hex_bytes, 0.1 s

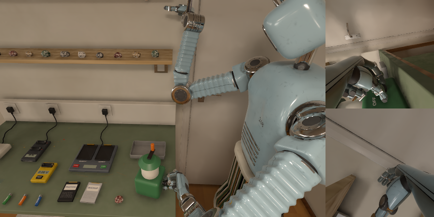R 55 90 1024, -83 -15 54, 54 8 84, 108, tips 16 23 126, 25 155 127, 7 155 127, -11 156 122, -28 156 103. L 13 773 544, -82 50 26, -28 3 -96, 24, tips 16 -66 127, 26 -105 127, 7 -107 128, -9 -62 60, -22 -62 52. Camera 1609, -1 55 84, 100 1 0

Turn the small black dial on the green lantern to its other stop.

8008008008008008000008008008008008008008008008008008008008008008008057FE7F67998028CAEB6800800800800800800800800800800800800800800800
